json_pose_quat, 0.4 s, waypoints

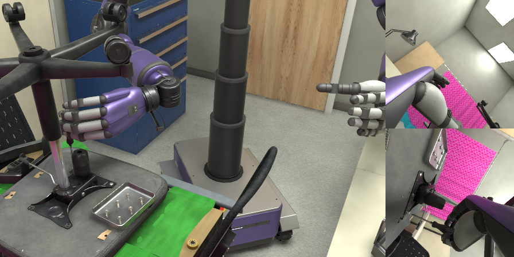R 441 -721 913, -37 -91 -18, 91 -39 11, 26, tips 27 55 217, 37 106 219, 8 109 219, -21 104 212, -48 107 191. L 754 12 1080, -18 -98 10, -96 15 -24, 168, tips 26 18 216, 37 -182 218, 7 -183 219, -22 -184 213, -49 -181 180. Camera 1647 -705 1605, -81 26 -52, 29 96 2
{"right": {"position": [0.441, -0.721, 0.913], "rotation": [0.387, 0.660, 0.393, -0.510], "gripper": 0.026, "thumb": [0.027, 0.055, 0.217], "index": [0.037, 0.106, 0.219], "middle": [0.008, 0.109, 0.219], "ring": [-0.021, 0.104, 0.212], "little": [-0.048, 0.107, 0.191]}, "left": {"position": [0.754, 0.012, 1.080], "rotation": [0.508, 0.364, -0.564, 0.540], "gripper": 0.168, "thumb": [0.026, 0.018, 0.216], "index": [0.037, -0.182, 0.218], "middle": [0.007, -0.183, 0.219], "ring": [-0.022, -0.184, 0.213], "little": [-0.049, -0.181, 0.180]}}

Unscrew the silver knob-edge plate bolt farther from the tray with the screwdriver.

{"right": {"position": [0.443, -0.720, 0.911], "rotation": [0.364, 0.676, 0.364, -0.527], "gripper": 0.012, "thumb": [0.029, 0.083, 0.209], "index": [0.036, 0.087, 0.212], "middle": [0.008, 0.104, 0.217], "ring": [-0.021, 0.101, 0.211]}, "left": {"rotation": [0.509, 0.363, -0.564, 0.540]}}
